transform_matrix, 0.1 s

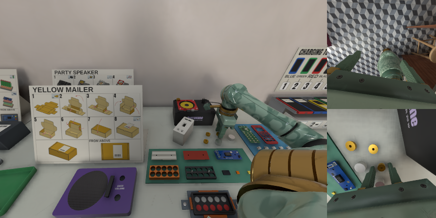R 303 -551 839, 0 0 -100, 63 -77 0, 34. L 239 479 958, 1 0 -100, 57 -82 1, 110. Base. Head -44 34. Camera 187 -62 1263, 60 -58 -56, -69 -72 0
right matrix: 0.773 0.634 0.004 0.303 0.634 -0.773 0.002 -0.551 0.004 0.001 -1.000 0.839; gripper: 0.034
left matrix: 0.822 0.569 0.006 0.239 0.569 -0.822 -0.004 0.479 0.002 0.007 -1.000 0.958; gripper: 0.110
base: 0.000 0.000 0.000
head: -0.766 0.593

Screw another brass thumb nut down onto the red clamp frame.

right matrix: 0.773 0.634 0.005 0.304 0.634 -0.773 0.002 -0.551 0.005 0.001 -1.000 0.840; gripper: 0.000
left matrix: 0.822 0.569 0.006 0.239 0.569 -0.822 -0.005 0.479 0.002 0.007 -1.000 0.958
